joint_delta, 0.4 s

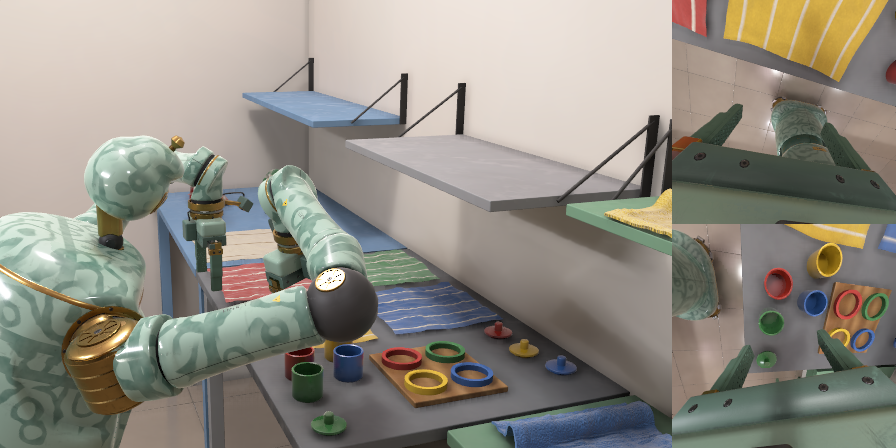R joints 133 32 -76 116 -119 124 -62, 496 -94 935, 20 5 -98, 94 27 21, 89. L joints 148 57 -90 134 164 -119 120, 399 210 913, 0 0 -100, 0 -100 0, 110. Torso joints 89. Base. Camera 66 -1205 1408, 38 89 -26, 92 -39 1

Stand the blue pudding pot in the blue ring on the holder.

R452490519501436495669494 L501500500499502499500500
